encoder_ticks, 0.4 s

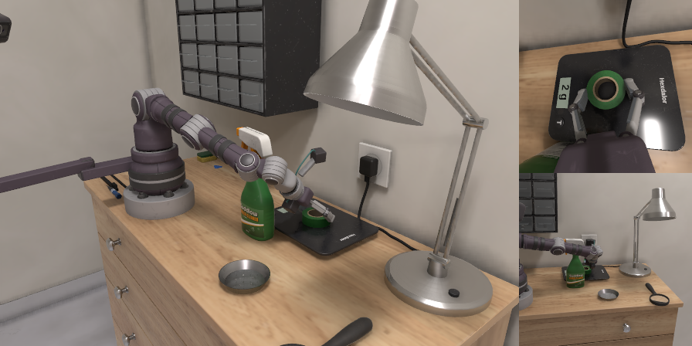R joints -3 94 34 24 -28 67 -74, 333 210 762, -14 70 -70, 98 20 0, 60. Camera 897 -348 1142, -76 55 -34, 59 80 -2
2019,3121,2437,2322,1726,2808,1209,60

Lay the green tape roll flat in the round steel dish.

2054,3026,2397,2427,1661,2765,1298,54
